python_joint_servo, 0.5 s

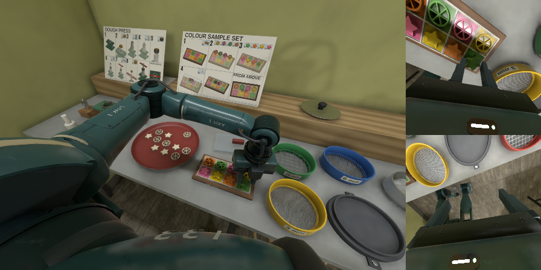R joints -15 123 28 131 -59 77 -130, 316 -271 221, 0 0 -100, 0 -100 0, 110. L joints 84 24 -95 106 -97 85 108, 398 47 49, 0 1 -100, 43 -90 -1, 34. Torso joints 365. Base. Head 30 42. Camera 102 41 480, 65 37 -67, 49 -87 0
right.servo_j([-0.261, 2.141, 0.496, 2.283, -1.034, 1.349, -2.273])
right.gripper.move(0.110)
left.servo_j([1.467, 0.423, -1.656, 1.854, -1.699, 1.487, 1.886])
left.gripper.move(0.034)
torso.move(0.365)
base.move(0.000, 0.000, 0.000)
head.move(0.518, 0.733)

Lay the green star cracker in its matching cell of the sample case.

left.servo_j([1.448, 0.425, -1.669, 1.851, -1.723, 1.469, 1.884])
left.gripper.move(0.031)
head.move(0.516, 0.733)
